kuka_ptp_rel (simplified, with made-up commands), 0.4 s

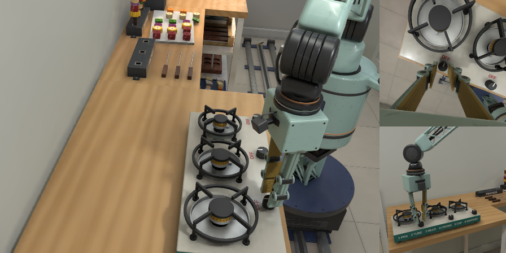R joints -24 42 83 0 54 52, 830 362 108, 0 0 -100, -46 -89 0, 34. Torso joints 28. Base. Camera 1414 718 743, -54 -61 -59, -78 62 7

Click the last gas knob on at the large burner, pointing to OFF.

PTP_REL {A1 0.00, A2 0.40, A3 0.37, A4 0.00, A5 -0.77, A6 0.01}
GRIP(38.7)
